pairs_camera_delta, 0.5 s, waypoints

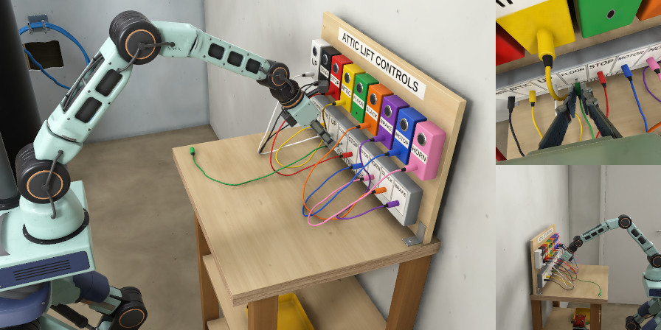R 224 -67 1422, 59 55 59, 30 52 -80, 13. Base. Camera 823, 0 -83 -55

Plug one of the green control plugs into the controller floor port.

position x=+19 y=-3 z=+5 rotation rx=+0.7 ry=-0.3 rz=-1.7 grip=-13 | base forward=+0 left=+0 turn_left=+0.0
